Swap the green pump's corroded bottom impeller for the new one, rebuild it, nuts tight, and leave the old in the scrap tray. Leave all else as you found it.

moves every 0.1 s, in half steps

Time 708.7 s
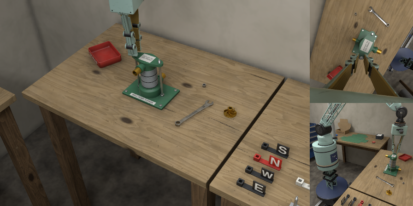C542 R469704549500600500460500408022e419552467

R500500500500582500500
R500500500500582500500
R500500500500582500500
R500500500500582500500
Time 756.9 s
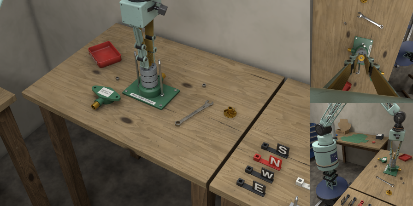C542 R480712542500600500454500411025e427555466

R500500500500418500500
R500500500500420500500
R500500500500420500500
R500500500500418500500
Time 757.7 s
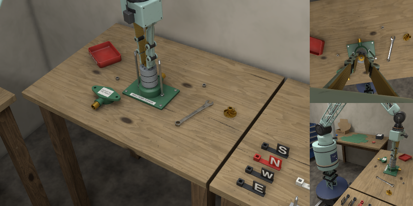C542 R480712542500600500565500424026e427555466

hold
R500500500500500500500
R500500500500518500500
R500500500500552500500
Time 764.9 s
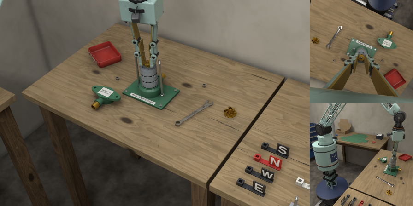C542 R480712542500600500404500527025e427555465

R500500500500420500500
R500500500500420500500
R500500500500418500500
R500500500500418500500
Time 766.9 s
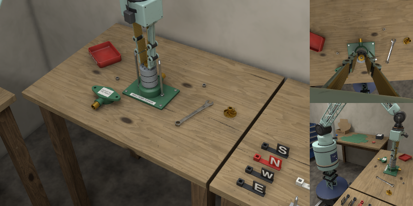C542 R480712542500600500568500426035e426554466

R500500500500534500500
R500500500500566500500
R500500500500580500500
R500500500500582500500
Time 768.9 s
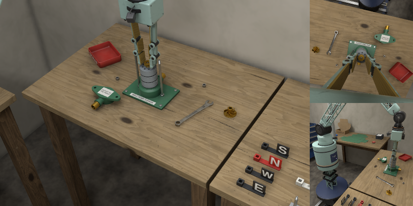C542 R480712542500600500419500559035e427554465

R500500500500580500500
R500500500500580502500
R500500500500580502500
R500502500500582500500
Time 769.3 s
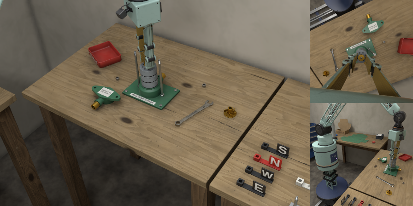C542 R480712542499600500467500595035e427554465

R500500500500582500500
R500498500500580500500
R502500500500580500500
R500500500500582500500
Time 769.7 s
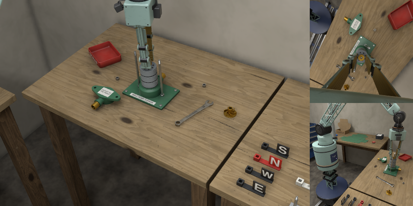C542 R480712542500600500528500596035e427554465

R500500500500582500500
R500500500500580500500
R500500500500580500500
R500500500500580500500
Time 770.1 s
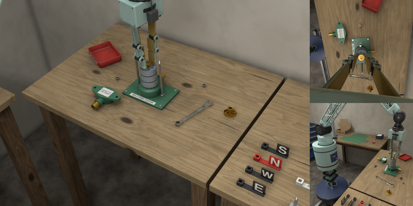C542 R480712542500600500578500562035e427554465

R500500500500580500500
R500500500500582500500
R500500500500582500500
R500500500500580500500
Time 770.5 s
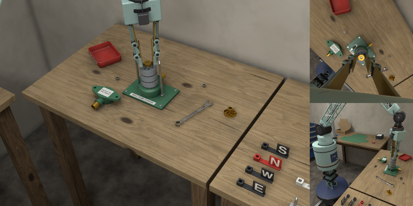C542 R480712542500600500600500506035e426554465

R500500500500580500500
R500500500500564500500
R500500500500530500500
hold
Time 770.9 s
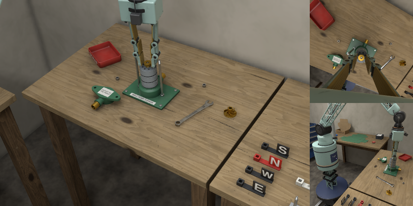C542 R480712542500600500595500470035e426554465

hold
R500500500500500500479
hold
hold
hold
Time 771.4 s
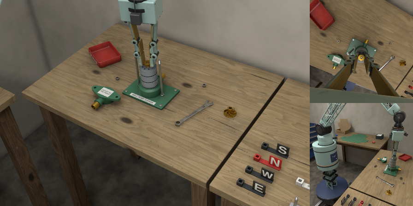C542 R480712542500600500595500470026e426554465

R500500500500494500500
R500500500500464500500
R500500500500434500500
R500500500500422500500
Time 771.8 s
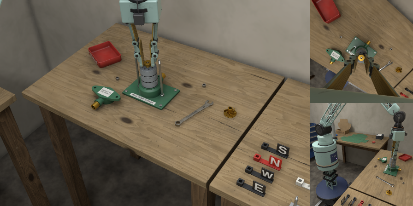C542 R480712542500600500599500487026e426554465

R500500500500420500500
R500500500500418500500
R500500500500418500500
R500500500500418500500
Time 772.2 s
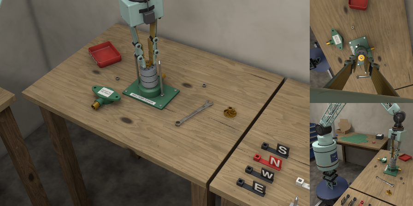C542 R480712542500600500588500547026e427554465

R500500500500420500500
R500500500500420500500
R500500500500418500500
R500500500500418500500
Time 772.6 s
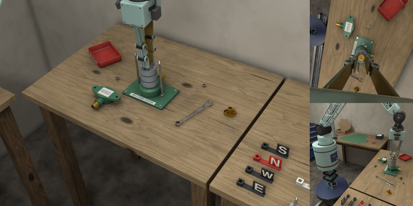C542 R480712542500600500538500592026e427554465

R498500500500420500500
R498500500500420500500
R500500500500420500500
R500500500500418500500
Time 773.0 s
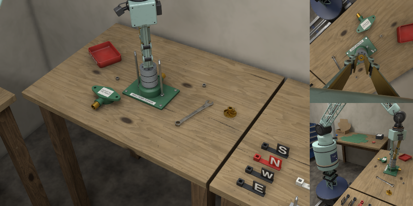C542 R480712542500600500479500598026e427554465

R500500500500418500500
R498500500500420500500
R498500500500420500500
R500500500500418500500
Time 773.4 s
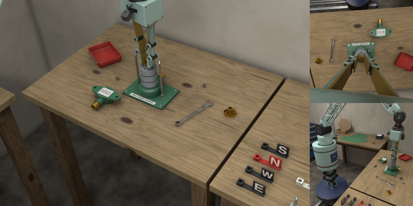C542 R480712542500600500426500568026e427554465

R500500500500418500500
R500500500500420500500
R500500500500420500500
R500500500500418500500
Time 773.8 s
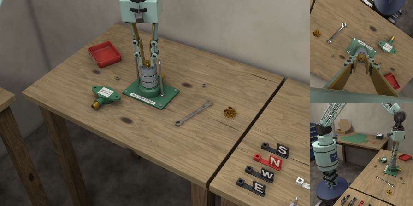C542 R480712542500600500401500513026e427555465

R500500500500418500500
R500500500500420500500
R500500500500420500500
R500500500500418500500
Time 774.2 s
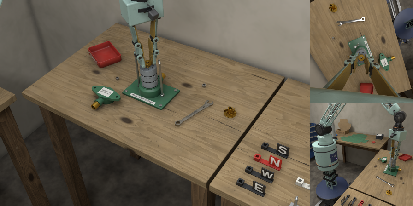C542 R480712542500600500408500460026e427555466

R500500500500418500500
R500500500500420500500
R500500500500420500500
R500500500500418500500
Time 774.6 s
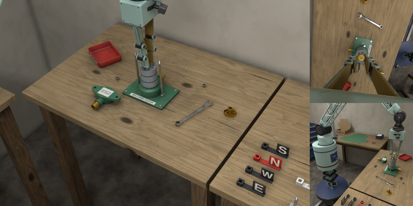C542 R480711542500600500455500411026e426554465

R500500500500418500500
R500500500500420500500
R500500500500420500500
R500500500500418500500
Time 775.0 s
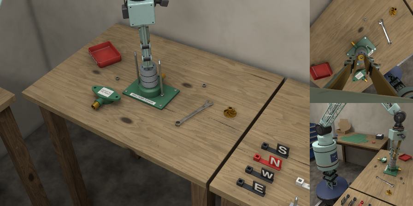C542 R480711542500600499507499400026e426554465

R500500500500418500500
R500500500500420500500
R500500500500438500510
R500500500500470500509
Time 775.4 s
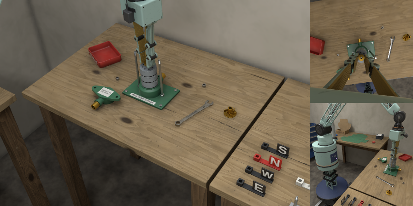C542 R480711542500600500565500424026e426554465

hold
hold
R500500500500518500500
R500500500500550500500
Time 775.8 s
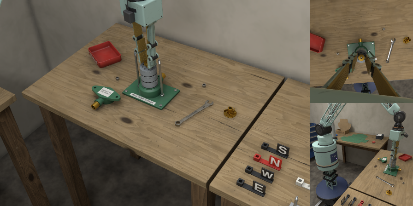C542 R480711542500600500564500423035e426554465

R500500500500574500500
R500500500500582500500
R500500500500582500500
R500500500500582500500
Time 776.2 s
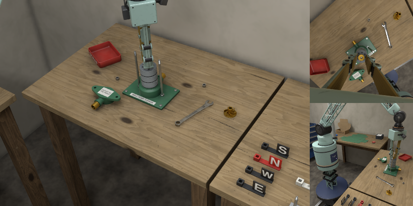C542 R480711542500600500511500401035e426554465

R500500500500582500500
R500500500500582500500
R500500500500580500500
R500500500500580500500
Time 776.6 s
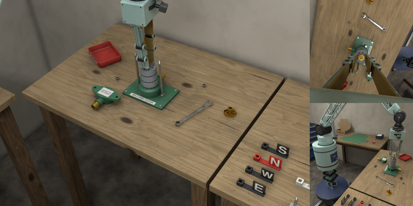C542 R480711542500600500451500413035e426554465

R500500500500582500500
R500500500500582500500
R500500500500580500500
R500500500500580500500
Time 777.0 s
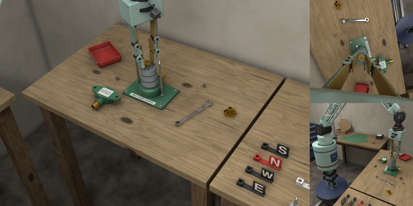C542 R480711542500600500413500450035e426554465

R500500500500580500500
R500500500500582500500
R500500500500582500500
R500500500500580500500
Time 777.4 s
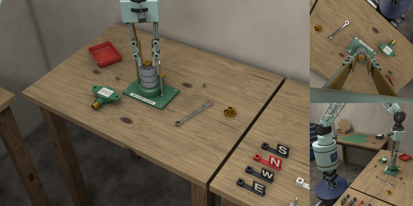C542 R480711542500600500401500517035e426554465

R500500500500580500500
R500500500500580500500
R500500500500580500500
R500500500500582500500
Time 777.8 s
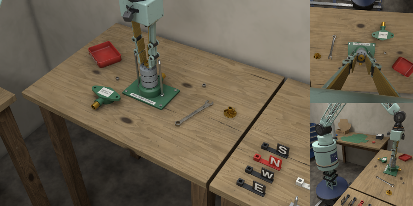C542 R480711542500600500429500570035e426554465

R500500500500582500500
R500500500500580500500
R500500500500580500500
R500500500500582500500
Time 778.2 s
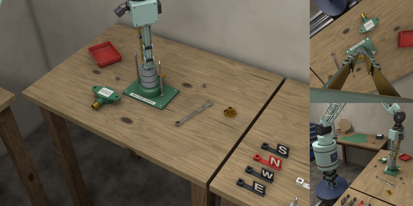C542 R480711542500600500482500598035e426554465

R500500500500582500500
R500500500500580500500
R500500500502580500500
R500500500502580500500
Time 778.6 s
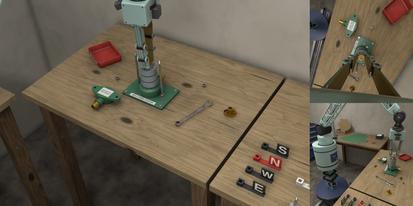C542 R480711542500600500542500591035e426554465

R500500500500580500500
R500500500500582500500
R500500500500582500500
R500498500500580500500
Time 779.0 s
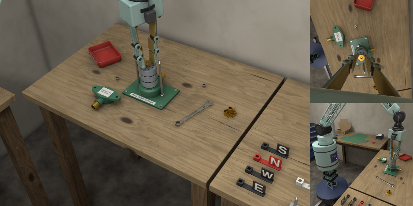C542 R480711542500600500587499549035e426554465

R500500502500580500500
R500500500500582500500
R500500500500582500500
R500500500500574500500
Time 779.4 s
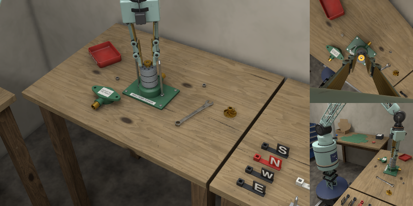C542 R480711542501600500600499498035e426554465

R500500500500546500500
hold
hold
hold
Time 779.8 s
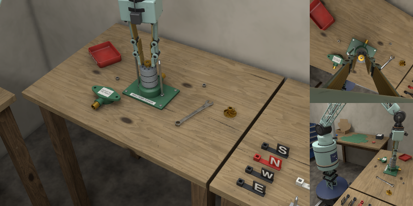C542 R480711542500600500595500470035e426554465

R500500500500500500479
hold
hold
hold
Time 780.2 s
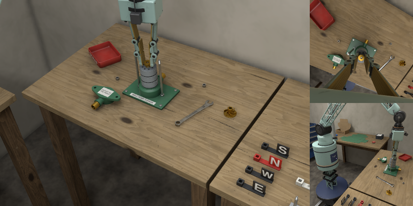C542 R480711542500600500595500470026e426554465

hold
hold
R500500500500482500500
R500500500500448500500
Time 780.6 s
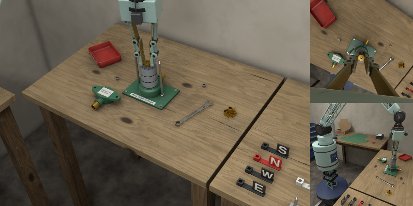C542 R480711542500600500598500480025e426554465

R500500500500426500500
R500500500500420500500
R500500500500418500500
R500500500500418500500
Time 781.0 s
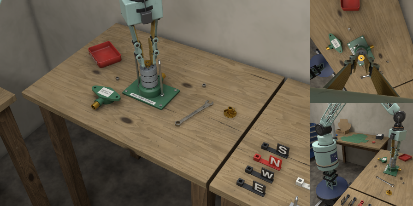C542 R480711542500600500592500540025e426554465

R500500500500418500500
R500500500500418500500
R500500500500418500500
R500500500500418500500
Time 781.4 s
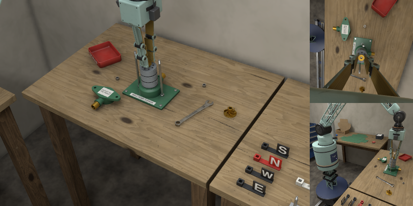C542 R480711542500600500551500586025e426554465

R500500500500418500500
R500500500500418500500
R500500500500420500500
R500500500500420500500
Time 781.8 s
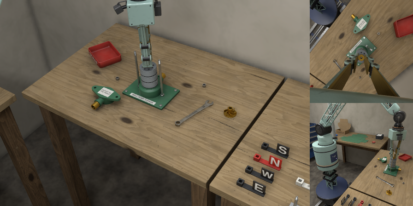C542 R480711542500600500500500600025e427554465

R500500500500418500500
R500500500500418500500
R500498500500418500500
R500498500500424500500
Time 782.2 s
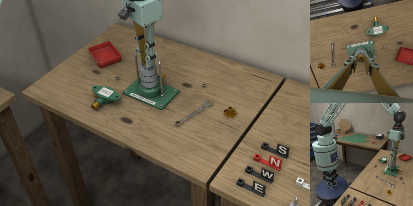C542 R480711542499600500436500577025e427554465

R500498500500452500500
R500496500
hold
hold
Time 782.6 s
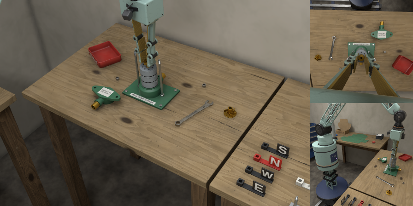C542 R480710542499600500426500567025e426554465

hold
R500488500
R502472502500502500500
R511454505500510500500
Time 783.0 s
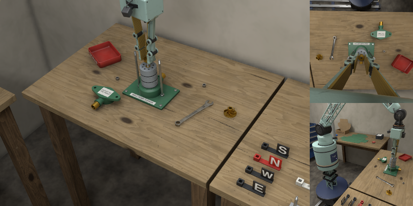C542 R480706542500600500427500568025e426553464

R522448513500518500500
R544464524498522500500
R564492536498524500500
R577528544500528500500
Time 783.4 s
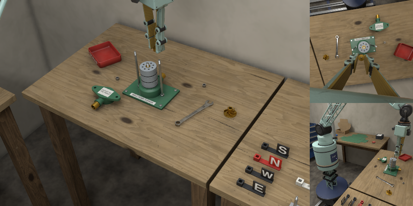C542 R489700547499600499438500578025e429556465

R579552546502532500500
R577570544504532497500
R570582537503532495500
R559590532503532495500
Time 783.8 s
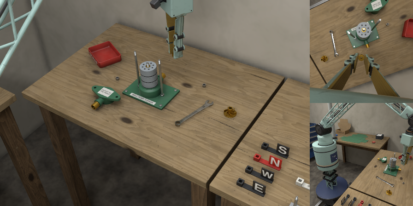C542 R506715556498600499461500592025e442573474

R548596528503532495500
R537602521503532495500
R526598515503530495500
R516582510503524495500
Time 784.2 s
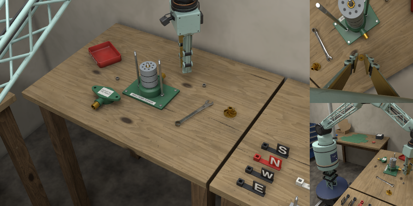C542 R513736560499600499483501598025e450589481

R507562505502518498500
R502542502502510498500
R500530500
R498514500
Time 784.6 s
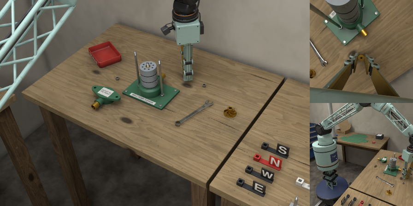C542 R514744560500600500489500599025e452595483

R498506500500500500510
R500506500500500500509
hold
hold
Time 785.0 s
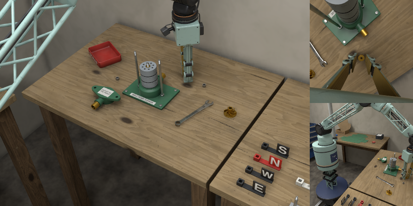C542 R514744560500600500489500599034e452595483

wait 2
R498488500
R498472500500502500500
R498446498500508500500
R495424497498516500510
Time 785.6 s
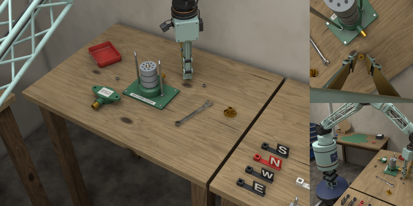C542 R514739560500600500491500600034e451591482

R489404493498524502500
R481398491500528502517
R469398482500528500500
R459400477498530500508
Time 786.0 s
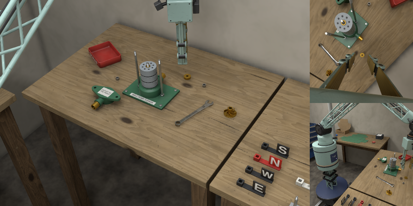C542 R510717558501600501511499599053e444577476

R448410471496530503500
R436420464496530503508
R425436458498528502500
R417456455498528502500
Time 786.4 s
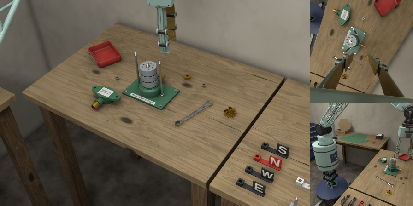C542 R496700551501600501532498595069e433559467

R421492456496526503500
R430526461497524505507
R450562473497524505500
R469582482499524504500
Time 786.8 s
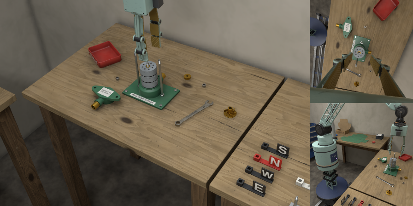C542 R482704543501600501550499587076e425552463

R485582492498518502500
R495570497498510502500
R498560500
R500560500
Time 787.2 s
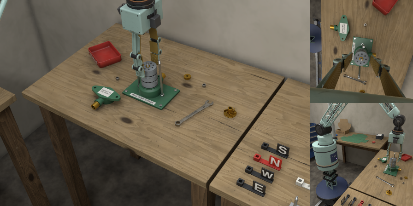C542 R480720542500600500558500582076e429558468

R500556498
R500550498
R500538500
R500526500
